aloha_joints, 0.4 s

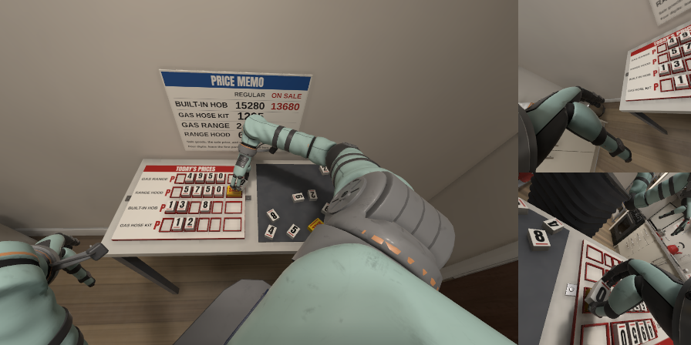R joints 24 58 -23 84 131 -104 -58, 400 -348 71, 0 0 -100, -21 98 0, 36, tips 13 15 104, 18 63 105, 3 64 105. L joints 26 -7 -21 131 57 -164 91, 396 82 218, 0 0 -100, -100 0 0, 81, tips 13 10 103, 18 -89 104, 3 -90 105. Torso joints 305. Base. Head -47 47. Camera 81 -61 631, 42 -50 -76, -73 -69 5
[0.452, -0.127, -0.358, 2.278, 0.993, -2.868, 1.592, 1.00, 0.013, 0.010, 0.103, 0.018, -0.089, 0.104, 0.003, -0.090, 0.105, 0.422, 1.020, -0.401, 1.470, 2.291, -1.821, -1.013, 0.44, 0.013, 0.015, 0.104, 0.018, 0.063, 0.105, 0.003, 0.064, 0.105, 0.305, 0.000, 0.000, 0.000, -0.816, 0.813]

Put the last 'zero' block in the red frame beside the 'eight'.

[0.451, -0.131, -0.360, 2.279, 0.992, -2.871, 1.593, 1.00, 0.013, 0.010, 0.103, 0.018, -0.089, 0.104, 0.003, -0.090, 0.105, 0.668, 0.838, -0.637, 1.422, 2.341, -2.065, -1.074, 0.26, 0.013, 0.026, 0.102, 0.018, 0.057, 0.104, 0.004, 0.061, 0.105, 0.305, 0.000, 0.000, 0.000, -0.816, 0.813]
